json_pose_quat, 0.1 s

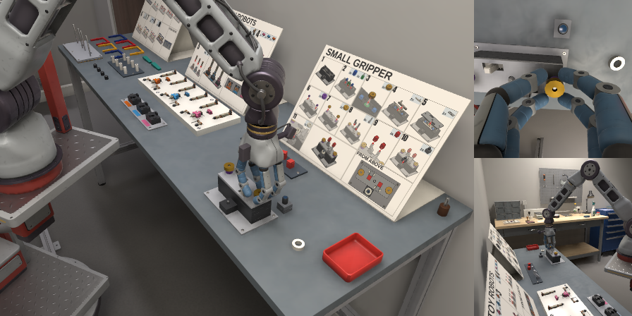R 800 149 80, -1 0 -100, 89 -46 -1, 12, tips 18 -14 147, 18 14 147, -18 14 147, -18 -14 146. Camera 1029 -472 619, -34 75 -56, 91 41 0
{"arm": {"position": [0.800, 0.149, 0.080], "rotation": [0.003, -0.853, -0.521, 0.003], "gripper": 0.012, "thumb": [0.018, -0.014, 0.147], "index": [0.018, 0.014, 0.147], "middle": [-0.018, 0.014, 0.147], "ring": [-0.018, -0.014, 0.146]}}

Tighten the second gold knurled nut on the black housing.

{"arm": {"rotation": [0.003, -0.692, -0.722, 0.004], "index": [0.018, 0.015, 0.147], "middle": [-0.018, 0.013, 0.147]}}
